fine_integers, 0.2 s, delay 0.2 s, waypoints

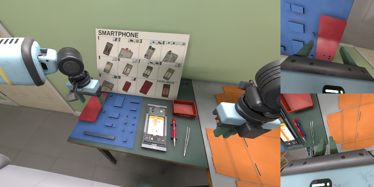R 393 -221 102, -2 0 -100, 0 -100 0, 15. L 490 274 41, 0 -1 -100, 3 100 -1, 87. Base. Head 9 49. Camera 221 12 443, 65 10 -75, 15 -99 0
39251,-22061,10238,31389,28,-305,1461,48963,27378,4143,529,31387,-96,8668,0,0,0,1520,8487

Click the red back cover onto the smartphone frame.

39261,-22020,10213,31384,28,-307,1461,49037,27723,3441,544,31392,-50,8668,-6,3,0,1528,8481
